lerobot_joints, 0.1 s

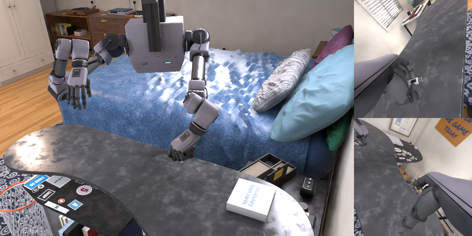R joints 38 48 129 -124 115 -149, 420 -284 1081, 0 0 -100, 100 0 0, 96, tips 15 -12 123, 26 105 124, 5 106 125, -16 106 122, -40 102 103. L joints 50 -6 70 30 -102 -56, 644 119 912, 1 0 -100, -31 95 0, 4, tips 15 -32 108, 22 -58 109, 5 -45 63, -12 -42 56, -28 -40 51. Torso joints 467. Base. Camera 1593 151 1621, -88 -4 -48, -1 100 -5
{"right_j1.pos": 37.9, "right_j2.pos": 48.2, "right_j3.pos": 128.7, "right_j4.pos": -124.3, "right_j5.pos": 115.1, "right_j6.pos": -148.8, "right_grip.pos": 100, "right_thumb_x.pos": 15.0, "right_thumb_y.pos": -12.1, "right_thumb_z.pos": 123.1, "right_index_x.pos": 25.9, "right_index_y.pos": 105.4, "right_index_z.pos": 124.4, "right_middle_x.pos": 5.0, "right_middle_y.pos": 106.3, "right_middle_z.pos": 125.3, "right_ring_x.pos": -16.1, "right_ring_y.pos": 106.2, "right_ring_z.pos": 121.7, "right_little_x.pos": -39.7, "right_little_y.pos": 102.0, "right_little_z.pos": 103.2, "left_j1.pos": 49.8, "left_j2.pos": -6.2, "left_j3.pos": 69.9, "left_j4.pos": 30.2, "left_j5.pos": -101.9, "left_j6.pos": -56.4, "left_grip.pos": 4, "left_thumb_x.pos": 15.4, "left_thumb_y.pos": -32.0, "left_thumb_z.pos": 108.0, "left_index_x.pos": 21.9, "left_index_y.pos": -57.9, "left_index_z.pos": 109.4, "left_middle_x.pos": 5.0, "left_middle_y.pos": -44.5, "left_middle_z.pos": 62.7, "left_ring_x.pos": -11.7, "left_ring_y.pos": -42.3, "left_ring_z.pos": 56.3, "left_little_x.pos": -27.6, "left_little_y.pos": -39.7, "left_little_z.pos": 50.6, "t1.pos": 466.6, "forward.pos": 0.0, "left.pos": 0.0, "turn_left.pos": 0.0}

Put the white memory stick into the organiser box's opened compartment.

{"right_j1.pos": 37.9, "right_j2.pos": 48.1, "right_j3.pos": 128.7, "right_j4.pos": -124.4, "right_j5.pos": 115.2, "right_j6.pos": -148.9, "right_grip.pos": 100, "right_thumb_x.pos": 15.0, "right_thumb_y.pos": -12.0, "right_thumb_z.pos": 123.1, "right_index_x.pos": 25.9, "right_index_y.pos": 105.4, "right_index_z.pos": 124.4, "right_middle_x.pos": 5.0, "right_middle_y.pos": 106.3, "right_middle_z.pos": 125.3, "right_ring_x.pos": -16.1, "right_ring_y.pos": 106.2, "right_ring_z.pos": 121.8, "right_little_x.pos": -39.7, "right_little_y.pos": 102.0, "right_little_z.pos": 103.2, "left_j1.pos": 46.3, "left_j2.pos": -0.9, "left_j3.pos": 78.2, "left_j4.pos": 34.4, "left_j5.pos": -105.7, "left_j6.pos": -54.9, "left_grip.pos": 0, "left_thumb_x.pos": 16.4, "left_thumb_y.pos": -36.2, "left_thumb_z.pos": 106.8, "left_index_x.pos": 21.9, "left_index_y.pos": -53.2, "left_index_z.pos": 107.0, "left_middle_x.pos": 5.0, "left_middle_y.pos": -44.1, "left_middle_z.pos": 63.3, "left_ring_x.pos": -11.6, "left_ring_y.pos": -42.4, "left_ring_z.pos": 56.2, "left_little_x.pos": -27.3, "left_little_y.pos": -39.3, "left_little_z.pos": 51.4, "t1.pos": 466.6, "forward.pos": -0.1, "left.pos": -0.1, "turn_left.pos": 0.0}
